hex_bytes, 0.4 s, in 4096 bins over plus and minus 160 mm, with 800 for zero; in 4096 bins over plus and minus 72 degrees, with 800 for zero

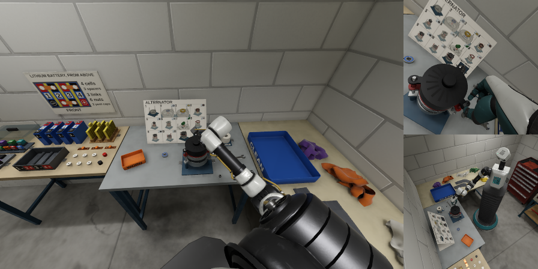R 45 548 545, -1 100 1, -9 -1 100, 8, tips 15 31 125, 15 63 126, 7 44 68, -9 40 61, -22 40 55. Base. Head -37 41. Camera 733, 0 66 75, 100 0 0

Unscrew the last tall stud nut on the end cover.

8097F2800801800B11F7E80B80C8008137AA8037F47F28568007F682580A7F283C800800800800800
